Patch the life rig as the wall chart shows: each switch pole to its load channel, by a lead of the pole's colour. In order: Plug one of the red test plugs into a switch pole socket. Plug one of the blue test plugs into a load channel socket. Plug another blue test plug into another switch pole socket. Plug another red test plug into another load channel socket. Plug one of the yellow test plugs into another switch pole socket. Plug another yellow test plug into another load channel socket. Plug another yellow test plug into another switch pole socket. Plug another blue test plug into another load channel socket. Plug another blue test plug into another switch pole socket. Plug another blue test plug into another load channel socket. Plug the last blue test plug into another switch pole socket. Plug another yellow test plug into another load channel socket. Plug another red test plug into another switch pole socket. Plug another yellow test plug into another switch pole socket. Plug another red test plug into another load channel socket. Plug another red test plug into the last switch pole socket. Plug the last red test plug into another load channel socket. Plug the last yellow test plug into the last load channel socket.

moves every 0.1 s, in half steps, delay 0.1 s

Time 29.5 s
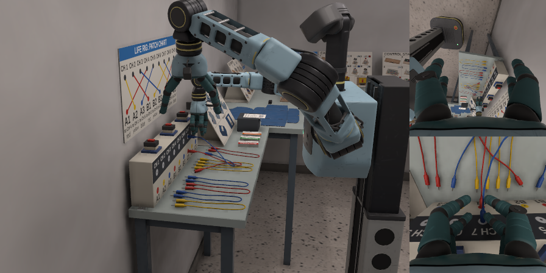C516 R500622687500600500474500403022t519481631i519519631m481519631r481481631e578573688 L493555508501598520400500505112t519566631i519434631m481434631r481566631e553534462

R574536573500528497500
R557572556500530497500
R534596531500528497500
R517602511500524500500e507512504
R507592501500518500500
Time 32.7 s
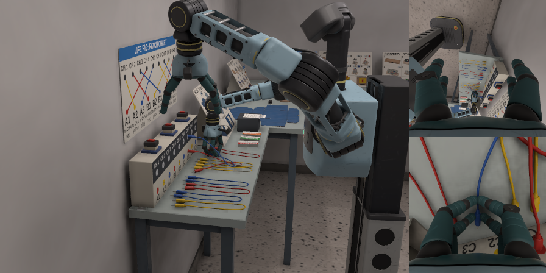C516 R511652698501600499445500416000t519493629i519506629m481511630r481488630e585578690 L493555508501598520400500505112t519566631i519434631m481434631r481566631e553534461

R503482500t500513493i500479488m500475486r500525486
R501466499t500517491i500476485m500470483r500529483
R501454501500496500500i500476485r500529483
R501448516501482501500
R503448534501468501500
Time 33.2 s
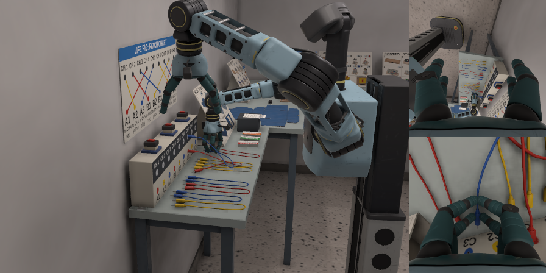C516 R512647699502600499446500416000t519494629i519505628m481510630r481489630e586578690 L493555508501598520400500505112t519566631i519434631m481434631r481566631e553534461

R501464558501456501500
R498480572500454503500
R494496571501458501500
R488504556501468501500
R484504535501480501500
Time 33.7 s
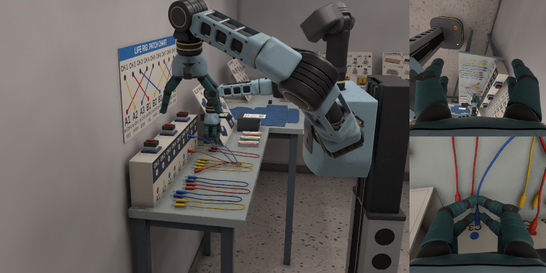C516 R511642712501600499474499403000t519494629i519505628m481510630r481489630e583577690 L493555508501598520400500505112t519566631i519434631m481434631r481566631e553534461

R484502518
R489500506
hold
hold
R501498499501500501500
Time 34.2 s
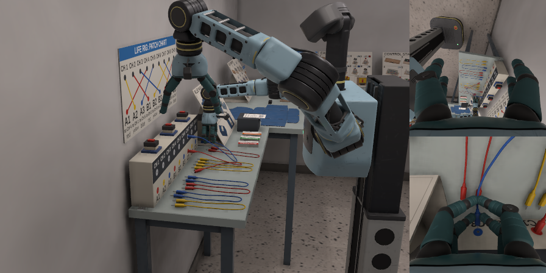C516 R508643714500600499478499402000t519494629i519505628m481510630r481489630e580578689 L493555508501598520400500505112t519566631i519434631m481434631r481566631e553534461

hold
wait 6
R494496497
R487496498
R483496500
R484498501
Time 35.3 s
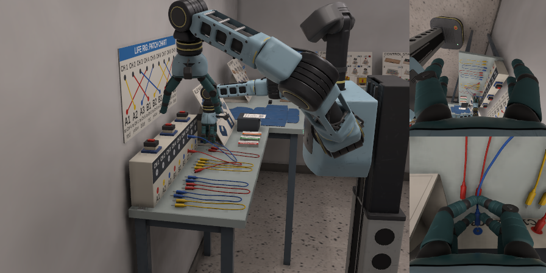C516 R507642714500600500478500402000t519494629i519505628m481510630r481489630e578578688 L493555508501598520400500505112t519566631i519434631m481434631r481566631e553534461

R484498501e473494493
R484500501
R483498503503500500500
R483498503
R480498503
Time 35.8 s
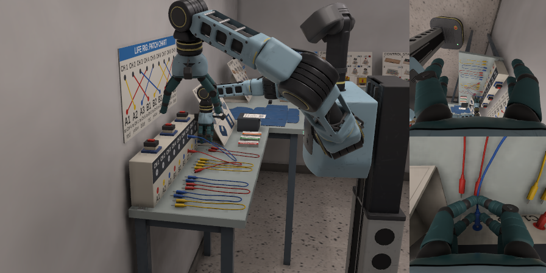C516 R504642715500600500478500402000t519494629i519505628m481510630r481489630e574577686 L494555508501598520400500505112t519566631i519434631m481434631r481566631e553534462

R482500501
R484500501
R484500501
hold
hold
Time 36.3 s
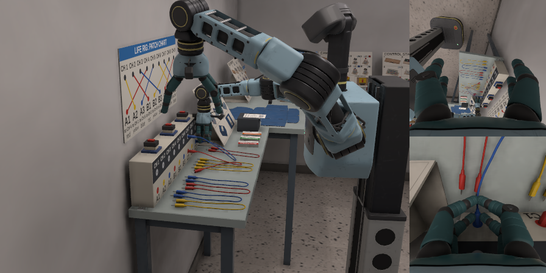C516 R502643716501600500478500402000t519494629i519505628m481510630r481489630e570577685 L494555508501598520400500505112t519566631i519434631m481434631r481566631e553534462

Rm500471482
hold
hold
R499498499m500472483
R503498497499500501500t500509495i500485491m500479489r500521489
Rt500497500i500501499m500495497r500505497
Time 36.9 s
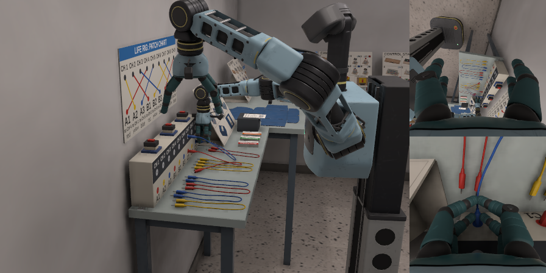C516 R502642716501600501478501402000t519494629i519505628m481510630r481489630e570577685 L494555508501598520400500505112t519566631i519434631m481434631r481566631e553534462

Rt500489502i500512502m500507500r500494500
R501496499500500500500t500488503i500514503m500508501r500493501
Rt500491502m500509501r500493501
Ri500506501m500504501r500496501
R504496499t500499500r500499500
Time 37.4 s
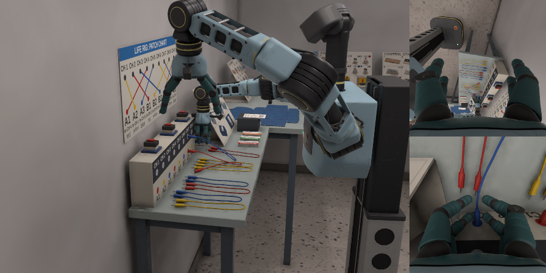C516 R501642715501600500478500402020t519482631i519517631m481518631r481482631e571577686 L493555508501598520400500505112t519566631i519434631m481434631r481566631e553534462

R507482496500498500500
R510462496
R513434496500492500500
R511412494500484500500
R507402470500474500500
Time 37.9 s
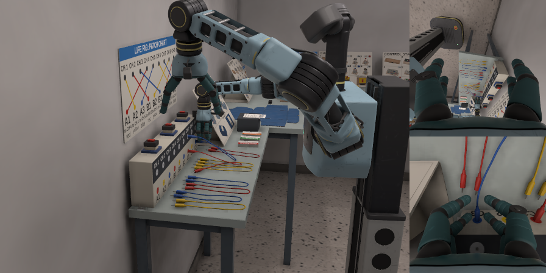C516 R503636715501600500481500402022t519481631i519519631m481519631r481481631e574575687 L493555508501598520400500505112t519566631i519434631m481434631r481566631e553534462

R503406441500466500500
R501432407499462499500
R500460380499462499500
R500484366500464497500e508494503
R498494359499466499500e500496500
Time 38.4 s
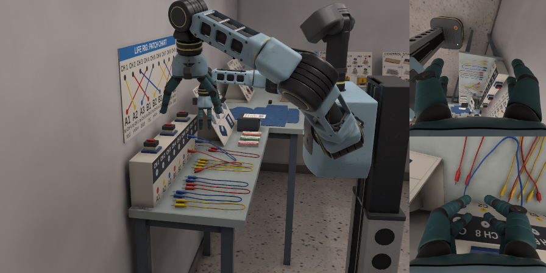C516 R503621700500600501504501400022t519481631i519519631m481519631r481481631e579572688 L493555508501598520400500505112t519566631i519434631m481434631r481566631e553534462

R500498357499466499500e494494497
R500500357497466497500e482496493
R500502357497466497500e473498490
R498510359497464497500e463498486
R498536373499462499500e463506486
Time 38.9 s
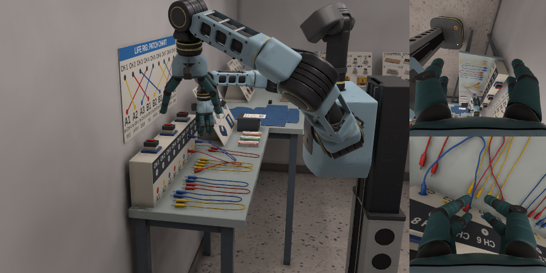C516 R502621672501600502528501404022t519481631i519519631m481519631r481481631e576571687 L493555508501598520400500505112t519566631i519434631m481434631r481566631e553534462

R500566394499460499500e462512484
R499592431497462500500
R500602463497466500500
R502598484497472500500
R501584496499478501500
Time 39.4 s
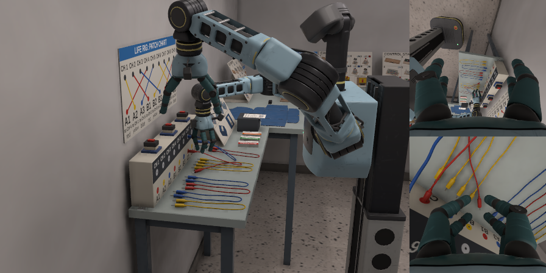C516 R501636655502600502552501415022t519481631i519519631m481519631r481481631e570575685 L493555508501598520400500505112t519566631i519434631m481434631r481566631e553534462

R503562500499486501500
R503544500500490500500
hold
hold
hold
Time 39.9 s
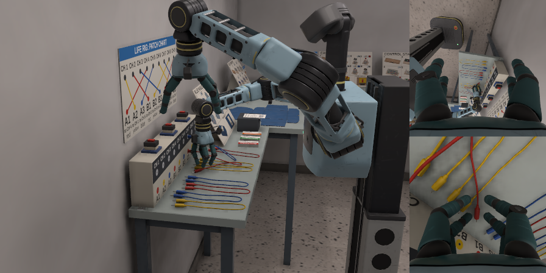C516 R501646655502600501559500420022t519481631i519519631m481519631r481481631e569578684 L493555508501598520400500505112t519566631i519434631m481434631r481566631e553534462

hold
R500504494499506501500
R500508489499512501500
R500514486499514501500
R502520487500512503500
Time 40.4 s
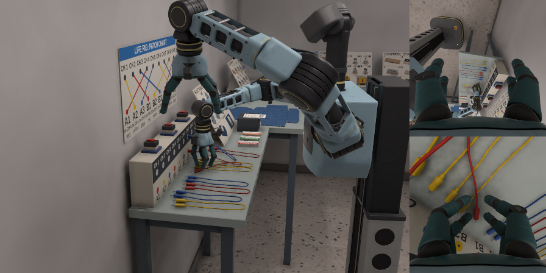C516 R501648654501600501557500418022t519481631i519519631m481519631r481481631e569578684 L493555508501598520400500505112t519566631i519434631m481434631r481566631e553534462

R503526492
R503530494
R501522499500500500500
hold
hold
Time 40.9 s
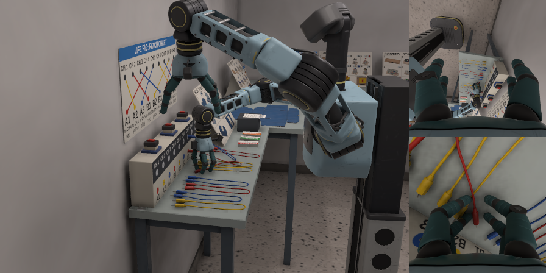C516 R501652653501600501553500415021t519482631i519519631m481519631r481481631e568580684 L494555508501598520400500505112t519566631i519434631m481434631r481566631e553534462

hold
hold
Rt500505500i500495500m500495500r500504500
hold
Rt500505500i500495500r500504500
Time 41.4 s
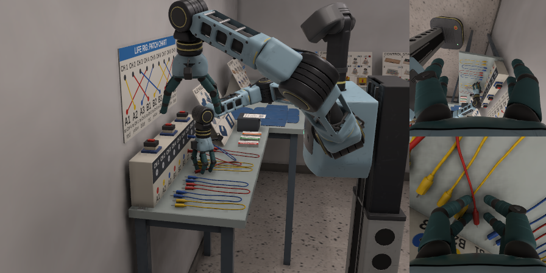C516 R501652653501600501553500415015t519485631i519516631m481517631r481484631e568580684 L493555507501598520400500505112t519566631i519434631m481434631r481566631e553534462

R503506500t500504500i500496500m500495500r500504500
Rt500504498i500494498m500494498r500505498
Rt500512495i500483493m500482493r500517493
Rt500518491i500474486m500473486r500526486
Rt500514493
